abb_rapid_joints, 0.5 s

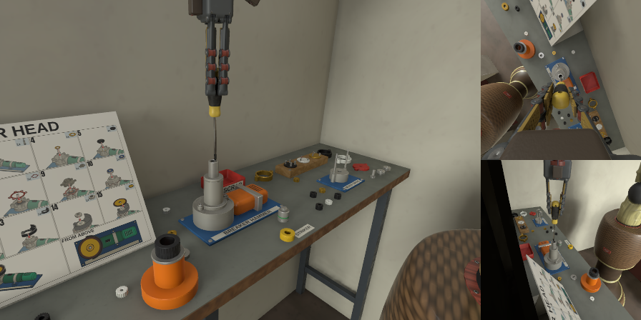R joints 11 6 24 83 0 66 -63, 596 -111 335, 0 0 -100, 79 -62 0, 31. Torso joints 264. Camera 212 401 411, 49 -80 -36, -85 -53 3
MoveAbsJ [11.2,6.2,24.1,82.8,0.0,66.4,-63.1], vmax, fine, tool0;
g_MoveTo 31.2;
Set_torso [263.7];

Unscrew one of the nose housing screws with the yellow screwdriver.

MoveAbsJ [7.9,6.5,24.5,83.2,0.2,65.5,4.7], vmax, fine, tool0;
g_MoveTo 21.8;
